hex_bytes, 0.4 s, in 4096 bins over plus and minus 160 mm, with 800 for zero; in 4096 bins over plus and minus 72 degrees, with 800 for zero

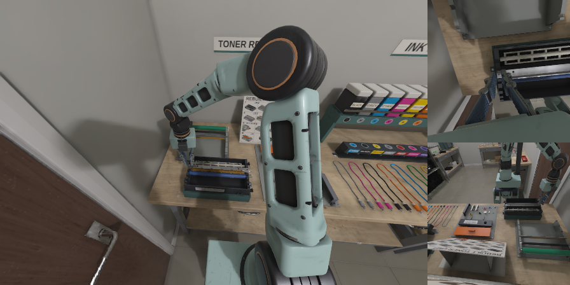R -120 543 419, 1 100 0, 100 -1 8, 16. Base. Camera 1562, 0 70 71, 100 0 0

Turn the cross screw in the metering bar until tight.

7FF8018AA8007F7682E33800800800
